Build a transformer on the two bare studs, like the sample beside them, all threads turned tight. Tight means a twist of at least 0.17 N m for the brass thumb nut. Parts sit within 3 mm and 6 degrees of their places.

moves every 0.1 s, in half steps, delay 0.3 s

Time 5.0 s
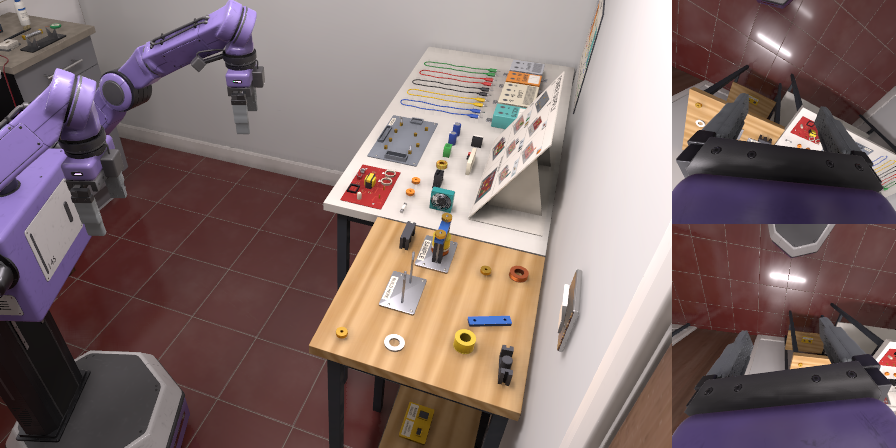C540 R399653442500600500504500600094e342638394 L448657531500600500505500600094e378645547

hold
R500496500 L500496500e500496500
R500486500e500486500 L500486500e500486500
R500472500e500472500 L500472500e500472500
R498456501e501458502 L500456500e504462499
R498442501e497446505 L500442500e511462494
R498434501e497440509 L500434500e516464491
R500436500e496438508 L500434500e511458494
R500442500e499442503 L500440500e504450499
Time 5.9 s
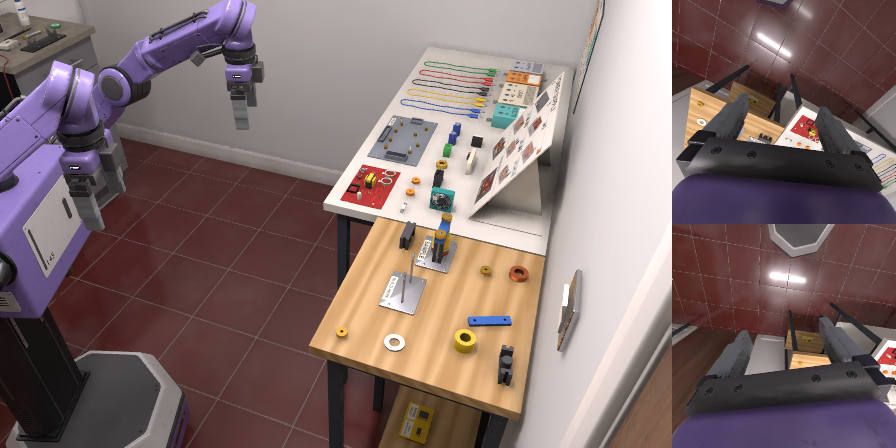C540 R399650442500600500504500600094e342634395 L448654531500600500505500600094e378641547

R500444500e500444500 L500444500e500446500
R500446500e502446499 L500446500e500444500
R500444500e500446500 L500444500e500446500
R500444500e500446500 L500444500e500446500
R500444500e500446500 L500444500e500446500
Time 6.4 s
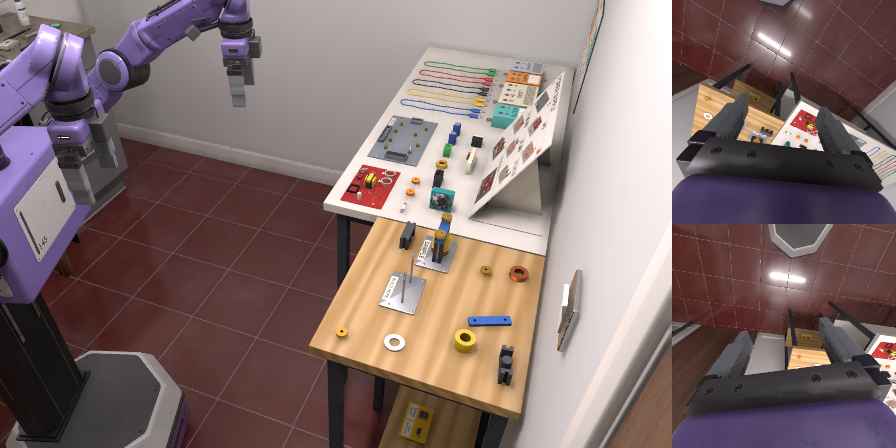C540 R399637442500600500504500600094e342621396 L448641531500600500504500600094e380631547

R500444500e500446500 L500444500e500446500
R500446500e500446500 L500446500e500444500
R500452500e501450496 L500452500e495440504
R500464500e503458491 L500464500e484434509
R500480500e503476491 L500478500e486452509
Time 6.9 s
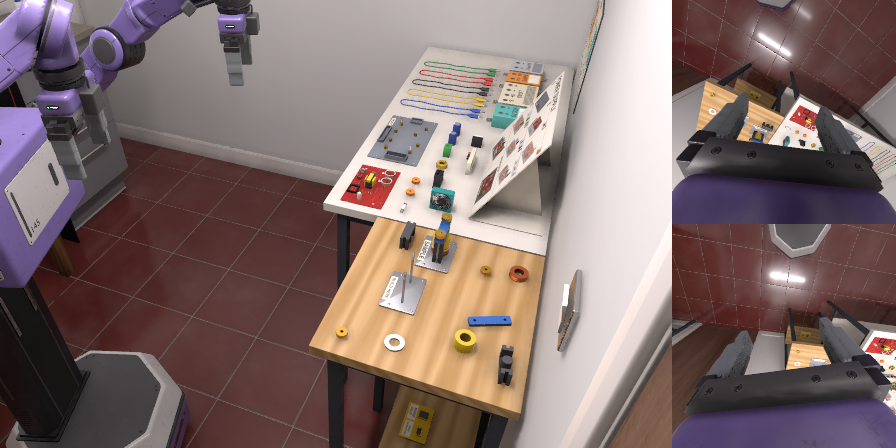C540 R399624442500600500504500600094e342609396 L448628531500600500505500600094e380619546

hold
hold
hold
hold
hold
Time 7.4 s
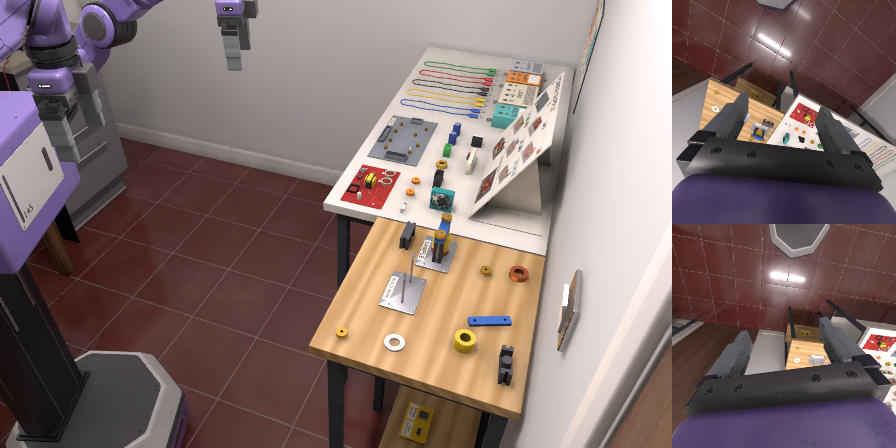C540 R399617442500600500504500600094e342601394 L448620531500600500505500600094e378608548

R498498501
B505500498
B517500493
B532500487
B545499482
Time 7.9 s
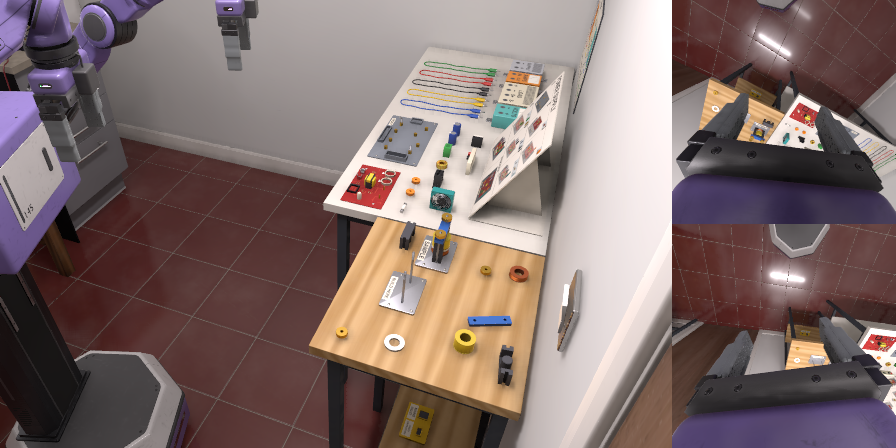C540 R399617442500600500504500600094e342601394 L448621531500600500505500600094e378608548

B555499478
L511506496 B563499475
B567499475
B566498473
B562498475
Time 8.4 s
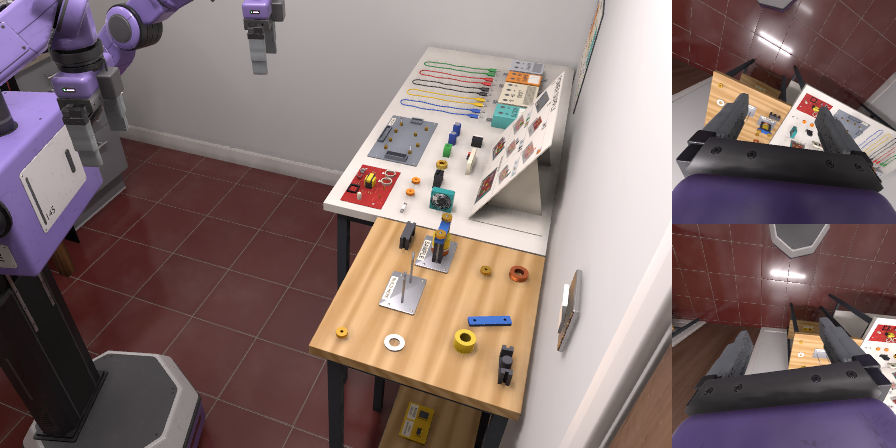C540 R412616437500600500509500600094e354601392 L466620523500600500509500600094e396608543

B555499478
B545499485
B532499488
B518500493
B509500495
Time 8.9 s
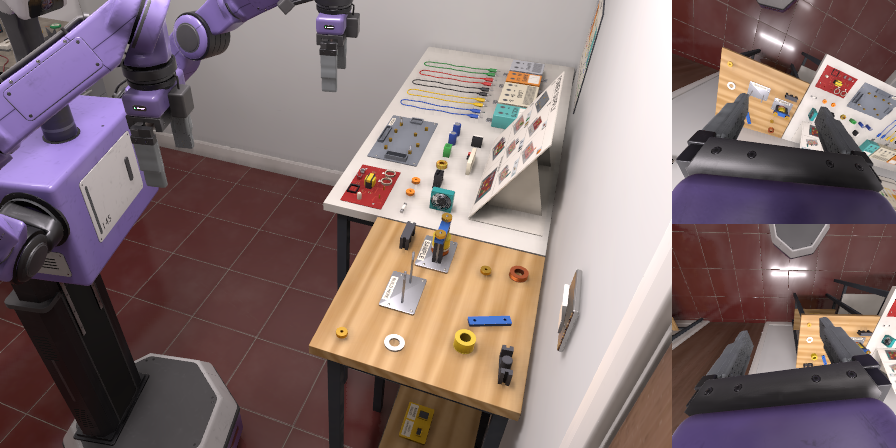C540 R440617425500600500518500598094e376601385 L500621506500600500518500598094e432608532

B513500489
B527499476
R505502496 B542498463
B554498454
L517510488 B562497449
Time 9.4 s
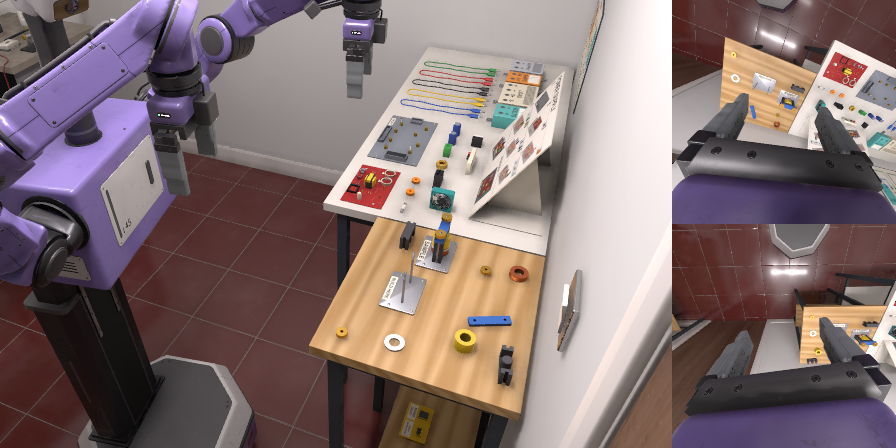C540 R446616421500600500521500598094e383601383 L509620500500600500521500598094e444608528

R504502494 B566497445
B566496442
B563497446
B557497451
B548498460
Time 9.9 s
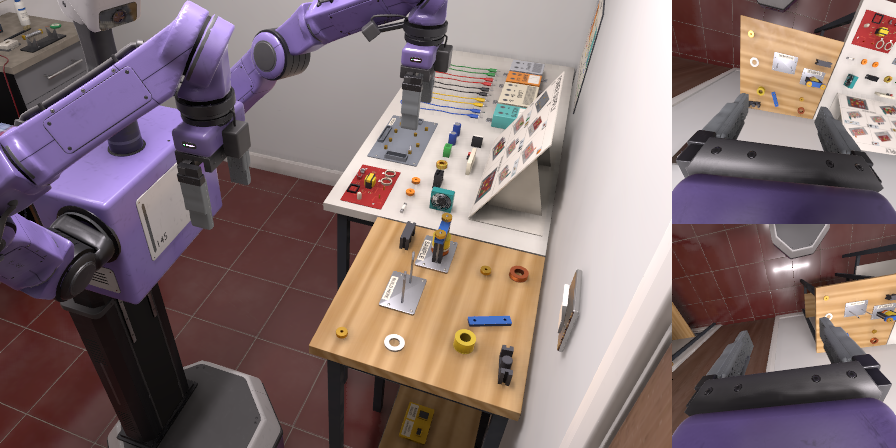C540 R461617400500600500536500593094e391601373 L537621468500600500536500593094e475608507

B536499469
B522499483
R493496511 L493494511
hold
hold
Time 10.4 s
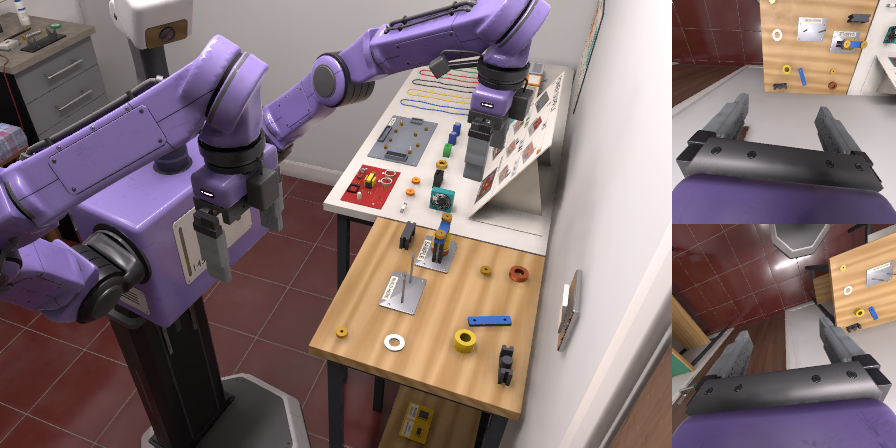C540 R472617378500600500551500586094e398601363 L557621433500600500551500586094e502608481

R499498503 L499498503
hold
hold
hold
hold
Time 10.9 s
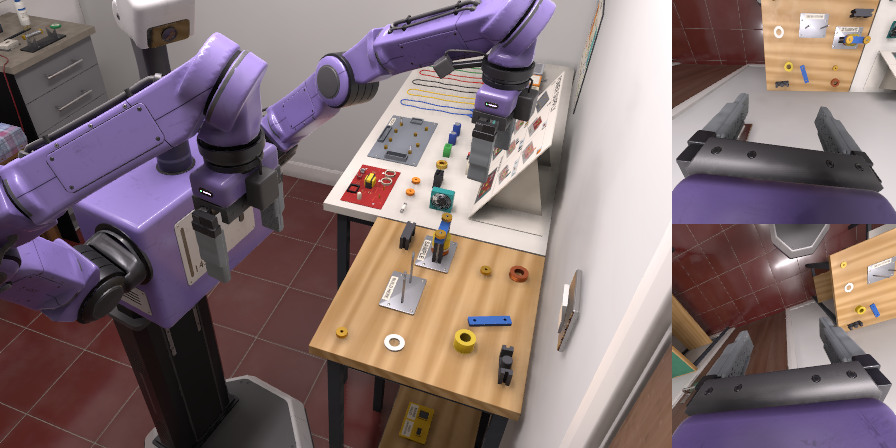C540 R471616378500600500551500586094e399601362 L557620432500600500552500586094e504608480

hold
hold
hold
L505520496500508500460
L511542494500516500460
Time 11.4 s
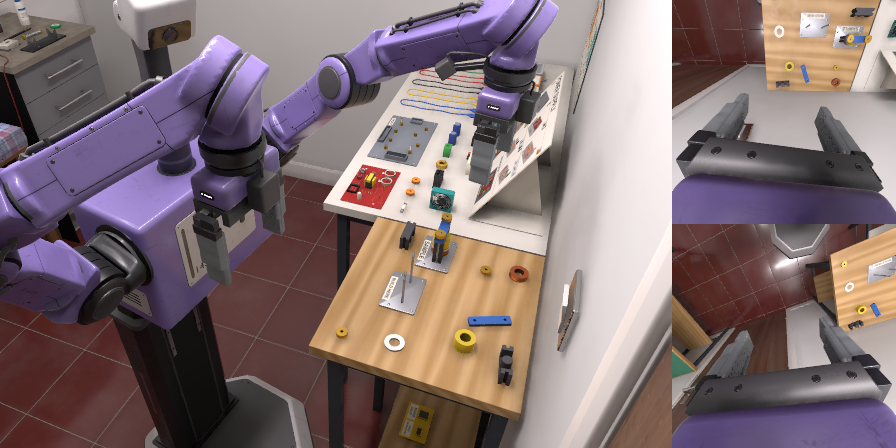C540 R472616377500600500552500586094e399601362 L557620431500600500552500586094e504608480

L518576492502530499460
L526600490501540497478
L529620486501548497500
L533626485499550498500
L533628485501552497500
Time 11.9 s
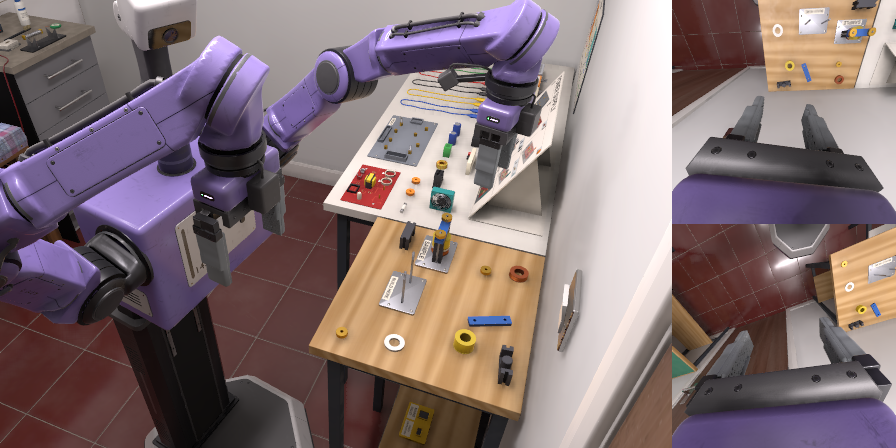C540 R472617377500600500552500586094e399601362 L559626430500600500558500581054e503606482

L533628485501552497500
L531630486501552497500
L531630486499552498500
L532630483499552498500
L532628483499552498500
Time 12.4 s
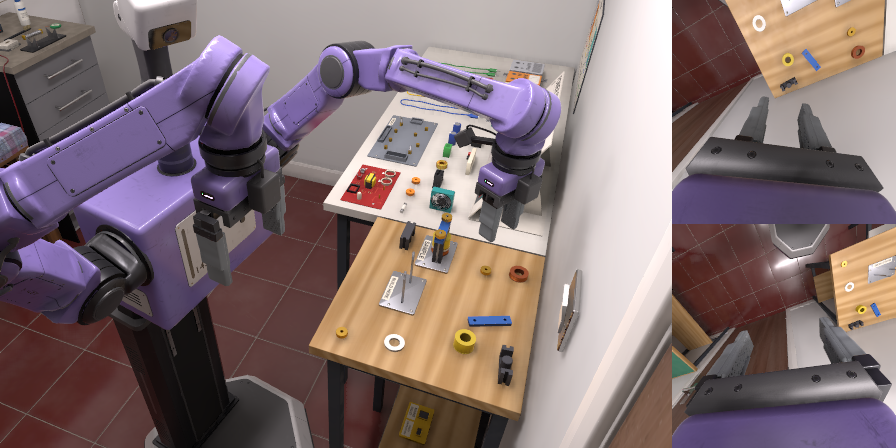C540 R472617377500600500552500586094e399601362 L566653427502600502584498555043e505606485

L532628483499550498500
L532630483499550498500
L532630483499550496500
L531630484499550496500
L529626485499546496500
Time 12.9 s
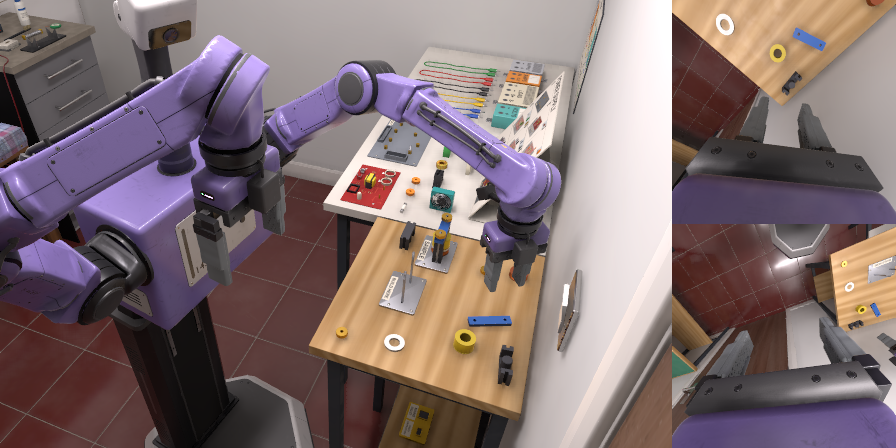C540 R472617377500600500552500586094e399601362 L572679425503600501597497522043e513615483

L527618485499542498500
L522598489499530498500
L516572491500520500500
L508540493
L503516497
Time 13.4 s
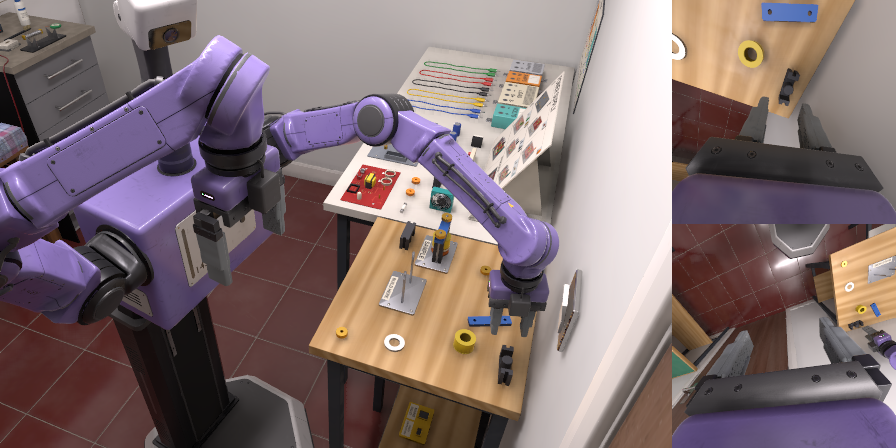C540 R472617377500600500552500586094e399601362 L579709421505600499598495483043e521629479

hold
hold
hold
L501516502499502498500
L499532503
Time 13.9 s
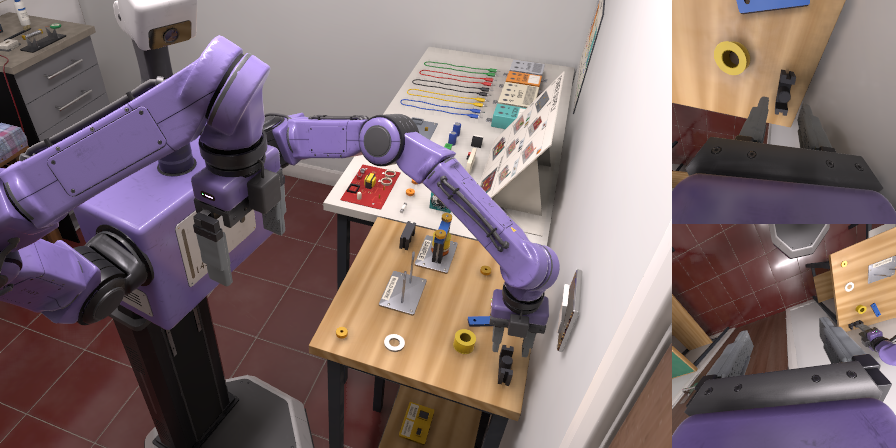C540 R472617377500600500552500586094e399601362 L581719420505600499597495474043e523637477

L499550503
L501556502
L503556501
L503546501
L502528499
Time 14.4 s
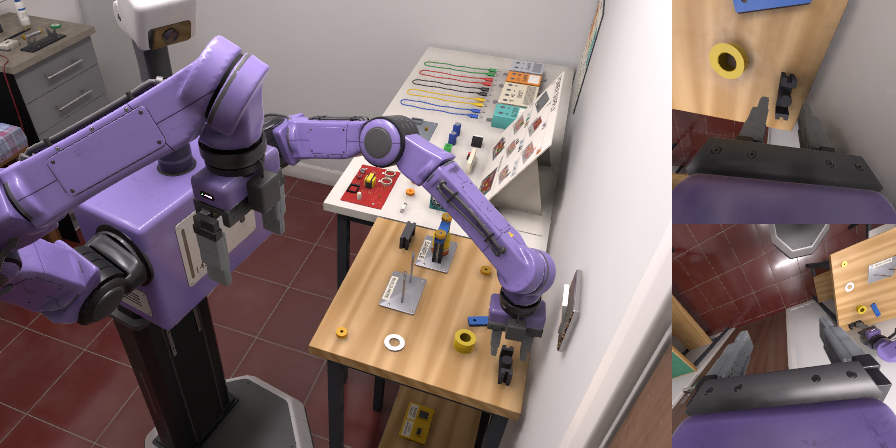C540 R472617377500600500552500586094e399601362 L581723420505600499596494473043e523638477

L500512500498500501500
hold
hold
hold
L500500500500500500460
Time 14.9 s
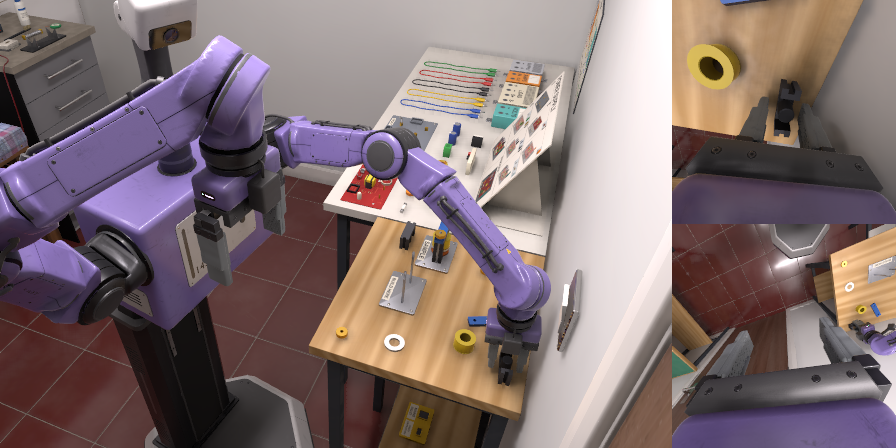C540 R472617377500600500552500586094e399601362 L582732420505600499596494473043e524643475

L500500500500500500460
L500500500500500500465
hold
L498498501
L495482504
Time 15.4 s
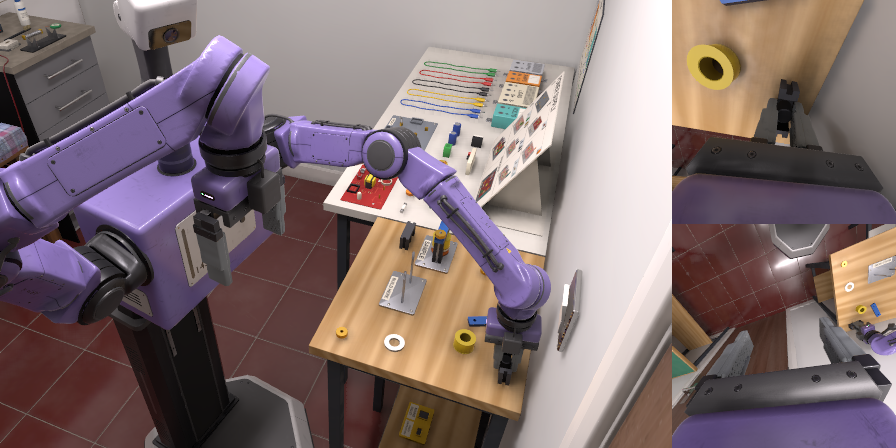C540 R472617377500600500552500586094e399601362 L582732420505600498596495473020e524643476

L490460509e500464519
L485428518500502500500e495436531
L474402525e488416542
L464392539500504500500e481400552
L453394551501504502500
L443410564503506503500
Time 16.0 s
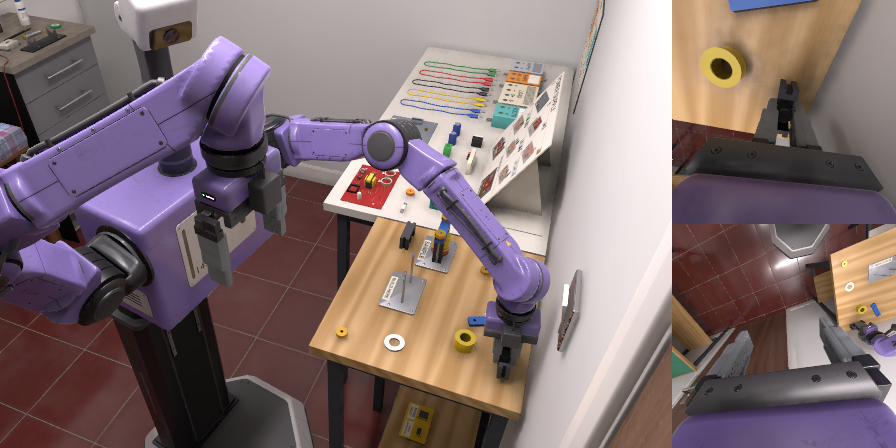C540 R472617377500600500552500586094e399601362 L581727422505600498596494473021e524638478

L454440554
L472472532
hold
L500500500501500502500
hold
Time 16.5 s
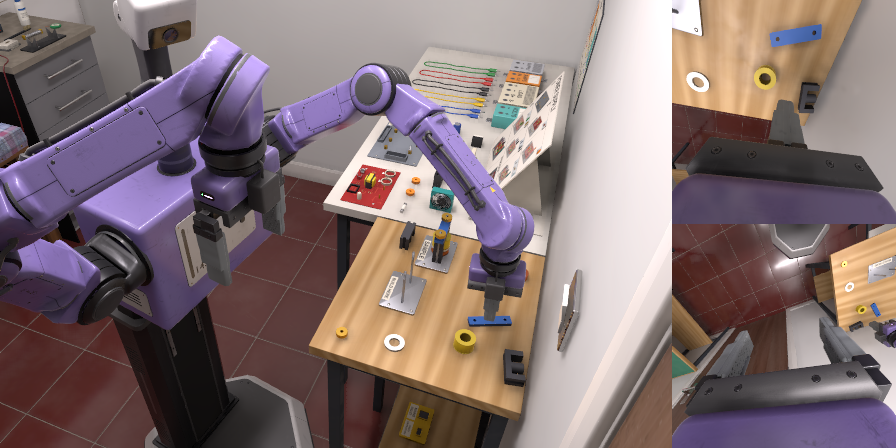C540 R472617377500600500552500586094e399601362 L571706432505600498595495470000e518617491

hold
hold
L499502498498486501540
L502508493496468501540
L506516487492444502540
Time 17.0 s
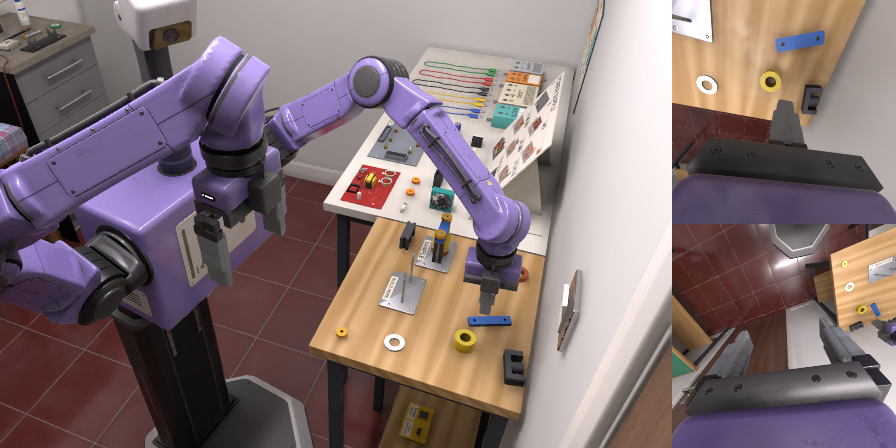C540 R472617377500600500552500586094e399601362 L570705433504600499595496470000e518616492

L510522484490424503540
L511526482488410502536
L514528479485404500500
L518530477487402498500
L522532476486400496500
